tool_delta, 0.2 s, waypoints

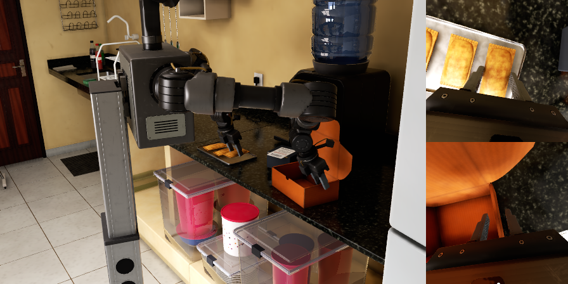R 363 666 1423, 43 88 19, 41 0 -91, 36. L 81 710 1889, 31 93 21, 58 -1 -81, 56. Camera 749, -1 33 94, 100 3 0

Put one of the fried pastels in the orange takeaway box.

R521510467508500487500 L516503461496500509497
